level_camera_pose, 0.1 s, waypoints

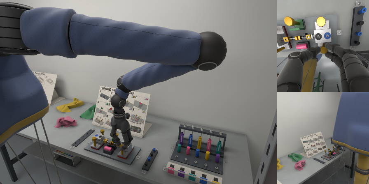R -111 641 806, -1 100 1, 83 2 -56, 12, tips 0 -18 176, 15 16 178, -15 18 177. Base. Camera 1543, -1 38 92, 100 3 0
R472660452499600501583502444012t500500500i500500500m500500500 B500500500

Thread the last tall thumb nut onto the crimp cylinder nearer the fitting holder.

R473661452499600502516502401000t500514494i500490497m500490497
